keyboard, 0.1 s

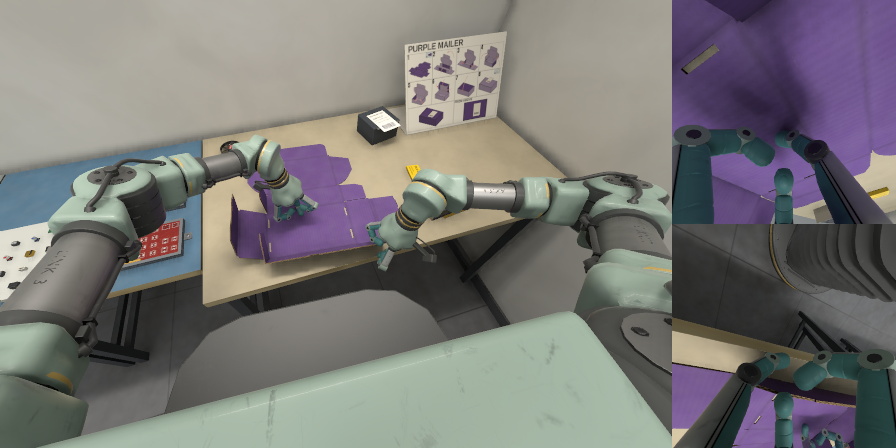R 118 593 312, -25 97 -5, -95 -26 -19, 10, tips 0 -1 147, 16 10 109, -17 9 108. L -109 615 469, 25 97 5, -20 0 98, 12, tips 0 -3 145, 16 -10 108, -17 -10 108. Base. Head -13 55. Camera 631, 0 82 57, 100 0 0

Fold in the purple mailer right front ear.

R> r7 w14 L> z8 thumb 0 1 0
